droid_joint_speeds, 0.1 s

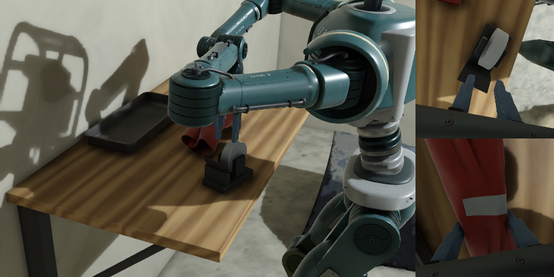R joints 98 22 -112 99 -85 70 -17, 431 -57 58, -1 0 -100, -100 -4 1, 65. L joints 94 53 -92 138 93 -90 -6, 296 169 138, 0 1 -100, -100 1 0, 32. Torso joints 419. Base. Camera -78 1219 683, 33 -83 -45, -92 -38 2

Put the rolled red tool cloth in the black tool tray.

[0.00, 0.00, 0.00, 0.00, 0.00, 0.00, 0.00, 0.50, 0.00, 0.00, 0.00, 0.00, 0.00, 0.00, 0.00, 0.71, 0.000, 0.000, 0.000, 0.00]
